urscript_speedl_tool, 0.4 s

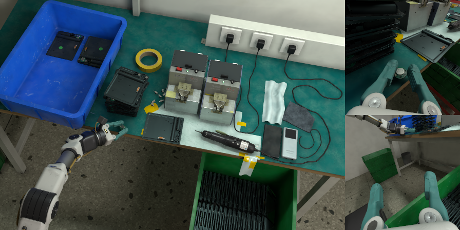R 203 1344 326, -74 7 67, 67 -4 74, 72. L -127 1304 763, 77 28 57, 55 17 -82, 17. Camera 1328, 4 84 53, 100 -5 0

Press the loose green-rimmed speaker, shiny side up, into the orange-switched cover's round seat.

speedl(in_tool([0.000, 0.000, 0.000, 0.00, 0.00, 0.00]), a=5) # right
rq_move(0) # right
speedl(in_tool([0.016, 0.006, 0.015, 0.04, 0.00, -0.02]), a=5) # left
rq_move(211) # left
